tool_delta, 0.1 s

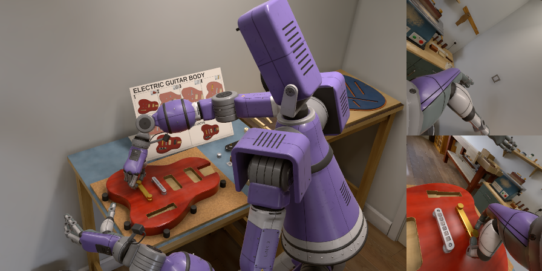R -178 1116 1248, 0 100 0, -35 0 -94, 10, tips 18 29 107, 17 65 108, 7 43 74, -10 40 66. L -248 872 859, -32 0 95, 94 -12 31, 96, tips 15 12 123, 21 -106 124, 4 -106 125, -13 -107 122. Base. Camera 1181, 3 58 81, 100 -5 0

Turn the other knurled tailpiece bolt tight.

R500500500500500501493t500505500i501495500m500500500r500500499 B500500500
